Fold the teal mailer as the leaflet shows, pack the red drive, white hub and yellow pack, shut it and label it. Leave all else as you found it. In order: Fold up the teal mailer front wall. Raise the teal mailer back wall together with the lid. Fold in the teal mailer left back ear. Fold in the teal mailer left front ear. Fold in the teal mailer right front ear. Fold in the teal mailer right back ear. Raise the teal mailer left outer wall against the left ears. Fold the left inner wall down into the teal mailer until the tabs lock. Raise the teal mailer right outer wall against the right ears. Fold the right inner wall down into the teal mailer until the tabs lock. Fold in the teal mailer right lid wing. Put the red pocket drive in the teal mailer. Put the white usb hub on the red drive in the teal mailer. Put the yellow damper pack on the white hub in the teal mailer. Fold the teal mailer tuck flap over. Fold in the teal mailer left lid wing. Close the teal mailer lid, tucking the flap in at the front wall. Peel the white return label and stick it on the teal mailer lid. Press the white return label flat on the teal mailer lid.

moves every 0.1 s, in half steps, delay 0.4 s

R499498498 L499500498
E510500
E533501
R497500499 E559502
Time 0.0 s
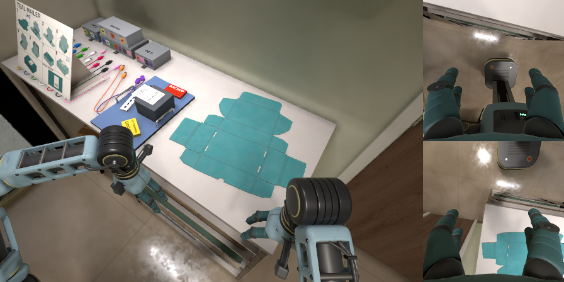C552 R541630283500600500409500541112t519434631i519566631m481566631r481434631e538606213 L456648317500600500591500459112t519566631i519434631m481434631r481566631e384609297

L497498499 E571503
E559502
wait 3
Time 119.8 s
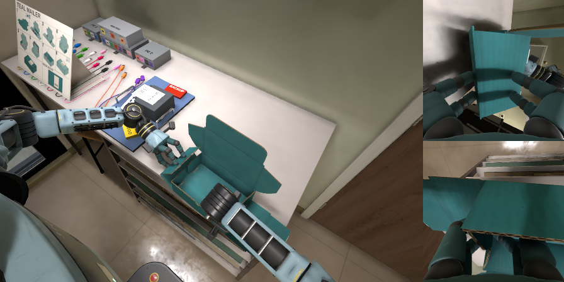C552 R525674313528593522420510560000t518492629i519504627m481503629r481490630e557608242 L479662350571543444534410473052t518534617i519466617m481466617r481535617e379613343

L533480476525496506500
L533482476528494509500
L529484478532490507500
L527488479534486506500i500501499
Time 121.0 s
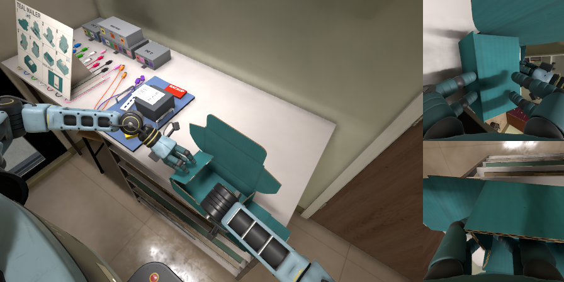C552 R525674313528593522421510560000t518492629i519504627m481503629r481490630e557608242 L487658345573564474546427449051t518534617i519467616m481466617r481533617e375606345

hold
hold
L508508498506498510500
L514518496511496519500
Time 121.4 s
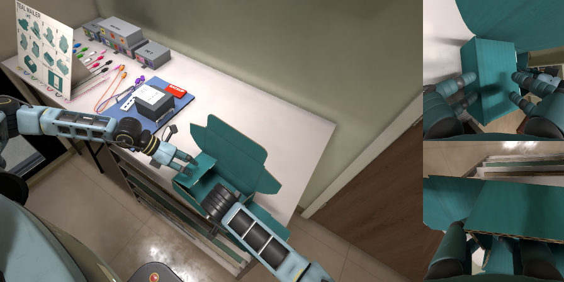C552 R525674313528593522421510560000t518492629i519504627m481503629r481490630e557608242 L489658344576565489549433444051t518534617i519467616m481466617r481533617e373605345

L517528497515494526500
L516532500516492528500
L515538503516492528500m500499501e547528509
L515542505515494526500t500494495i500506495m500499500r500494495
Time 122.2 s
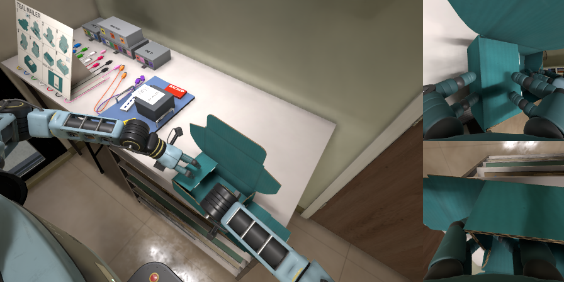C552 R525674313529593522421510560000t518492629i519504627m481503629r481490630e557608242 L490662344565576498560448440051t518534617i519467616m481470614r481533617e379609346

L508528498514504520500t500497500i500504500m500506498r500493497
L506526499514502520500t500498500i500504499m500506497
L503522498514502520500i500503499m500504499
L503522498514500520500m500504500r500495498
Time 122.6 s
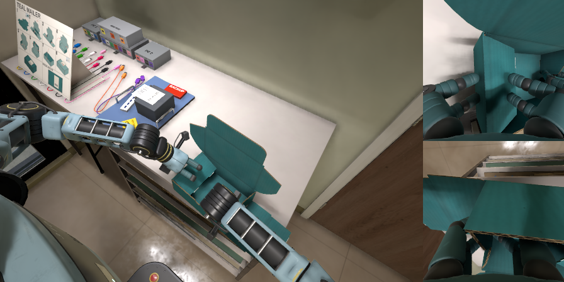C552 R525674313528593522421510560000t518492629i519504627m481503629r481490630e557608242 L491667345554584505566461436038t518527612i519473612m481472612r481530614e386612347

L501522497514498520500t500499500i500502500r500495499
L501522497512498516500i500503500m500504501r500495499
L499522498510498513500t500498499i500503500
L497524499t500498499i500503500m500503501r500496499
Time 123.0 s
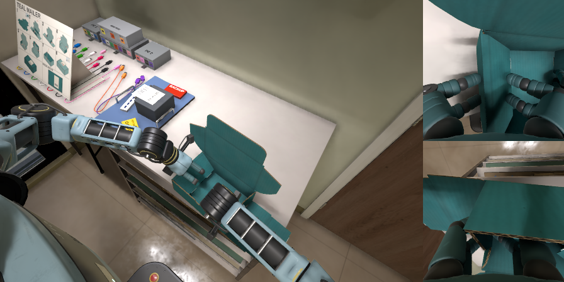C552 R525674313528593522421510560000t518492629i519504627m481503629r481490630e557608242 L491670346545589510568473432032t518525611i519476611m481476609r481526612e391614348

L496526498503498505500t500498499i500503500m500503501r500496499
L496526498502498503500t500498499i500503500m500503501r500496499
L496522498t500498499i500504500m500503501r500497500
L495520496i500504499m500503500r500498500
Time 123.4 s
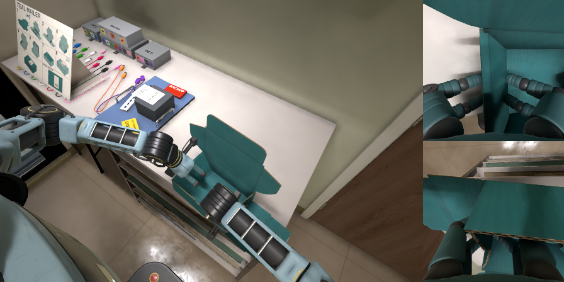C552 R525674313528593522421510560000t518492629i519504627m481503629r481490630e557608242 L491671347537591517571484431029t518524611i519478609m481479607r481523610e395615348

L495516496495504496500t500498499m500503500r500498500
L495514496488508488500i500503499m500503500r500498500
L495512496478514478500t500498499i500503499m500504500r500497499
L495510496473518470500i500504499r500496499
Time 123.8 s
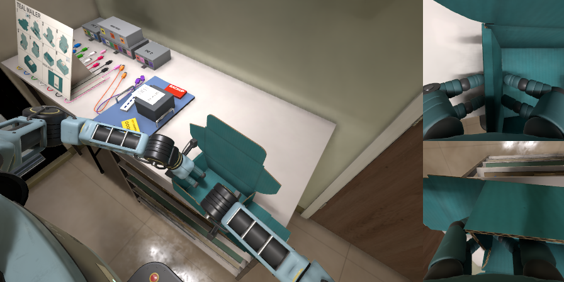C552 R525674313528593522421510560000t518492629i519504627m481503629r481490630e557608242 L490674347536591519572486432024t518521610i519481609m481481607r481518608e396615348

L494508497473518470500m500504500r500494498
L495508499478514474500t500499499i500503500r500493497
L496508498485510483500t500498499i500503500r500491495
Li500503500m500503500r500489494
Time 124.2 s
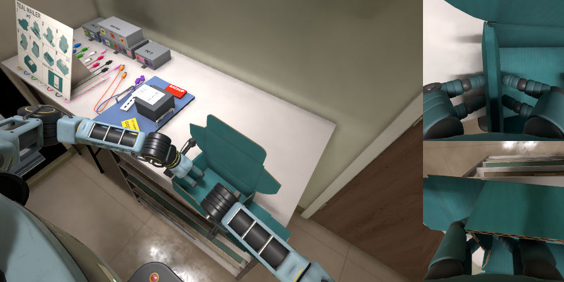C552 R525674313528593522421510560000t518492629i519504627m481503629r481490630e557608242 L490674347541590513569479430020t518520609i519483607m481483606r481519608e392614348

Lt500498499i500503500r500488493
Lt500497499i500504500m500504500r500487492
Li500504499r500486491
Lt500497498i500505498m500505499
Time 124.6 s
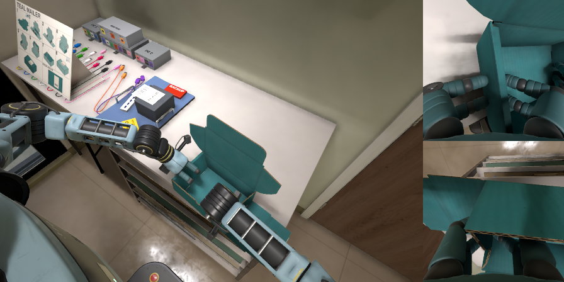C552 R525674313528593522421510560000t518492629i519504627m481503629r481490630e557608242 L490674347555584498558460429017t518519608i519485606m481486605r481521611e385612347

Lt500496498r500485490
Li500506498m500506499r500484490
L499508494501500502500t500498499i500503499m500503499r500492495
L500506493502500503500t500501500i500500501m500500501r500501500
L502506492504498507500t500503500i500498500m500498500r500503500
L504506491506496510500t500504500i500496500m500496500r500504500
L504506491510494513500
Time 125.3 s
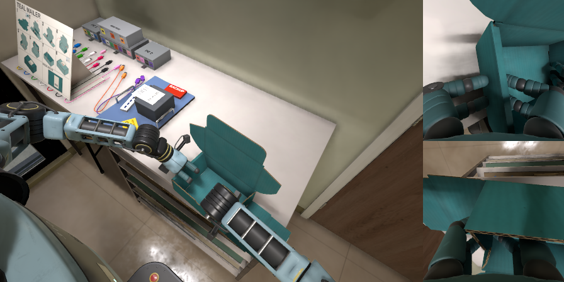C552 R525674313528593522421510560000t518492629i519504627m481503629r481490630e557608242 L490674347556583497557459429016t518518608i519486606m481486604r481521611e385611347

L502508492515492517500
L500510496519488524500
L500512496522486526500i500499501m500499501
L499510498522486526500
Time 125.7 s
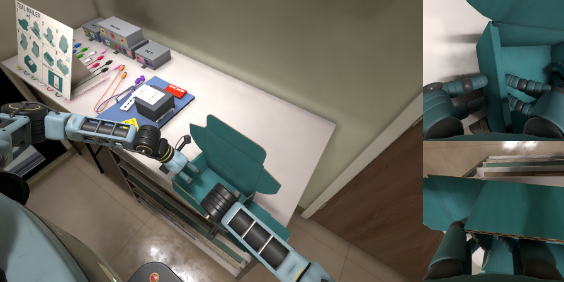C552 R525674313528593522421510560000t518492629i519504627m481503629r481490630e557608242 L490674347554584499559462429020t518520609i519484606m481485604r481524611e386612347

L499508498518490522500
L499508498511492515500t500495500i500497503m500496505r500501500
Li500497503
hold
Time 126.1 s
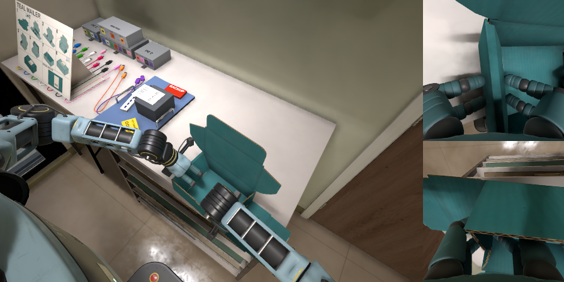C552 R525674313528593522421510560000t518492629i519504627m481503629r481490630e557608242 L490674347544589510567475430024t518522609i519482605m481482604r481526611e391614347

Lt500499499i500502500m500502500r500496498
L497504499501500502500t500494496i500512493m500512493r500486493
Lt500490492i500519486m500519486r500479486
Lt500489491i500519485m500519485r500479486
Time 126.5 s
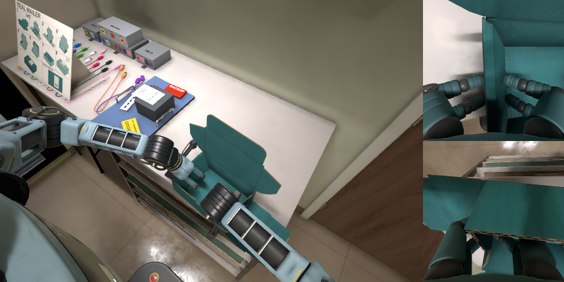C552 R525674313528593522421510560000t518492629i519504627m481503629r481490630e557608242 L490675347536592519572486432023t518519609i519480607m481480607r481526611e395616347

Lt500491493i500516488m500516488r500484489
Lt500491494i500515489m500515489r500484490
Lm500514489
L501500495496504498500
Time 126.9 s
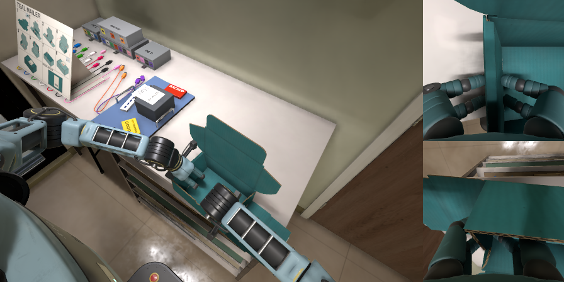C552 R525674313528593522421510560000t518492629i519504627m481503629r481490630e557608242 L490676347535592520572487432016t518516607i519483606m481483606r481520608e395616347

L500500496489508490500
L500498496482512481500
L498498497475518473500
L499494498473518469500
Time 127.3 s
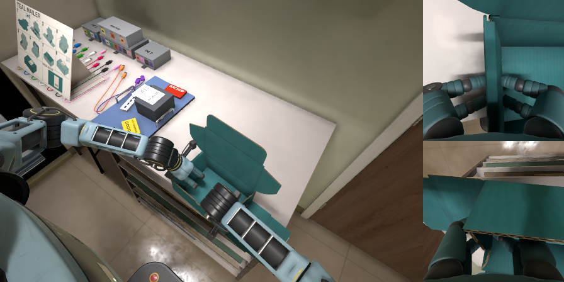C552 R525674313528593522420510560000t518492629i519504627m481503629r481490630e557608242 L489676347535591520572487432014t518515606i519484606m481484606r481519608e395616347

L497494499477516472500
L499494498483510480500t500490492i500513492m500512491r500483487
L499494498490506487500
Li500511495m500511494r500481485
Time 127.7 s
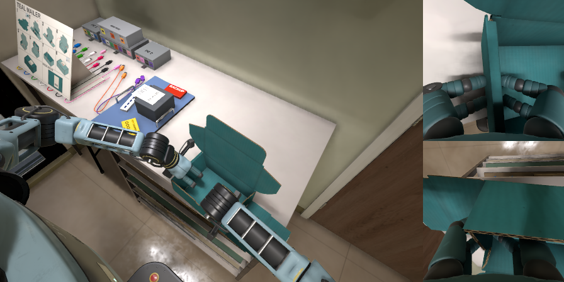C552 R525674313528593522420510560000t518492629i519504627m481503629r481490630e557608242 L490676347544589510567475430014t518515607i519485605m481485605r481520609e390614347

hold
hold
hold
L501496497502500503500t500490491i500509496m500509495r500484486
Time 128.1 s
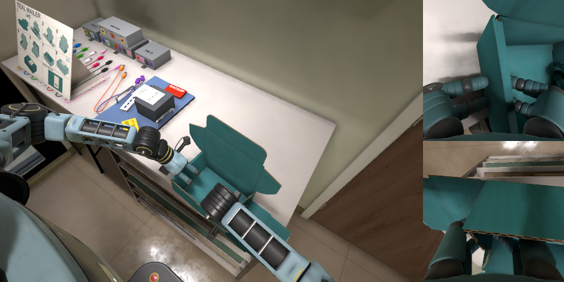C552 R525674313528593522420510560000t518492629i519504627m481503629r481490630e557608242 L490675347555583498558460429015t519517609i519486603m481486603r481521611e385612347

L501496495507498508500t500496497i500504499m500504498r500493495
L503494494511494515500t500501500i500499500m500499500r500501500
L503496494515490521500t500503500i500497500m500497500r500503500
L504500495524484533500t500504500i500497500m500497500r500504500
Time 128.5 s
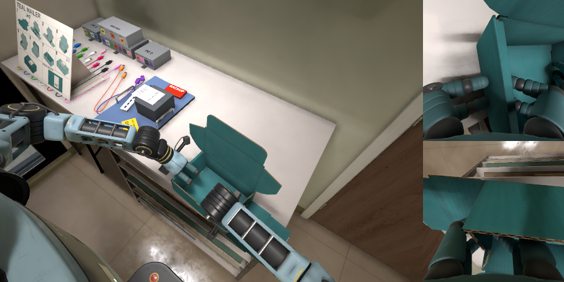C552 R525674313528593522420510560000t518492629i519504627m481503629r481490630e557608242 L490675347555583498558459429014t519517609i519486603m481486603r481520611e385612347

L502502496531480542500
L502504499534478547500m500499499
L500502500532478544500t500496501i500496505m500496505r500500498
L500500500524484533500
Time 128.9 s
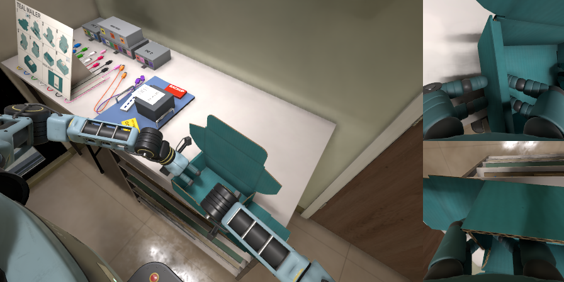C552 R525674313528593522420510560000t518492629i519504627m481503629r481490630e557608242 L490675346549587504563467429017t519518609i519484604m481485604r481522611e387613347

Lm500497504r500499498
L501500497t500495500m500498502r500496499
Lt500495500r500495500
Lt500495500r500495500
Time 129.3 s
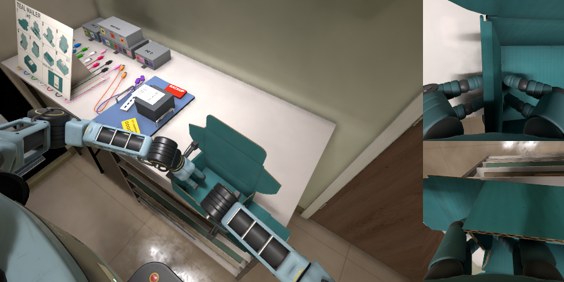C552 R525674313528593522420510560000t518492629i519504627m481503629r481490630e557608242 L489676347527594523575495434023t519521609i519481605m481481605r481525611e400617348

L499500498499502498500t500500499r500495500
L498498501492504491500r500495500
L497496502484508481500r500495500
L497494502478512474500t500497499i500504498m500504498r500497498
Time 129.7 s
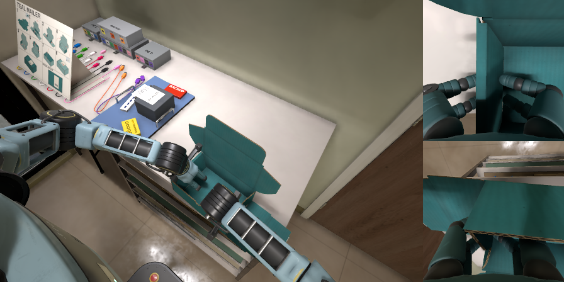C552 R525674313528593522420510560000t518492629i519504627m481503629r481490630e557608242 L489676347518594529577505437020t519514609i519478609m481478609r481522609e405618347

L497494502473516470500t500492495i500513492m500512492r500489491
L497492502476514470500t500488491i500519486m500519486r500482484
L495492503479512475500t500487490i500519486m500518487r500480482
Li500516489m500515490
